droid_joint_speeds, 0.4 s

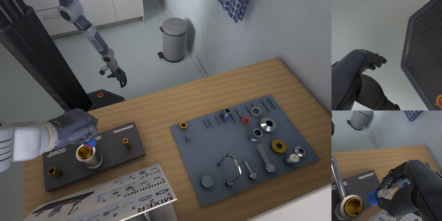R joints 64 83 -77 74 115 -88 -71, 485 -310 1033, 1 0 -100, 13 99 0, 12, tips 15 32 124, 25 59 125, 6 60 124, -10 43 56, -22 41 51. L joints -13 -19 14 37 23 -12 -23, 82 239 436, -49 0 -87, -87 0 49, 96, tips 15 12 123, 21 -106 124, 4 -106 125, -13 -107 122, -28 -104 102. Torso joints 605. Base. Camera 766 -398 1505, -21 46 -86, 91 41 0

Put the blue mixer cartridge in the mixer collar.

[0.10, -0.09, -0.07, -0.09, -0.01, -0.21, -0.47, 1.00, 0.000, 0.000, 0.000, 0.000, 0.000, 0.000, 0.000, 0.000, 0.000, 0.000, 0.000, 0.000, 0.000, 0.000, 0.000, 0.00, 0.00, 0.00, -0.01, 0.00, 0.00, 0.00, 0.00, 0.000, 0.000, 0.000, 0.000, 0.000, 0.000, 0.000, 0.000, 0.000, 0.000, 0.000, 0.000, 0.000, 0.000, 0.000, 0.000, 0.000, 0.000, 0.000]
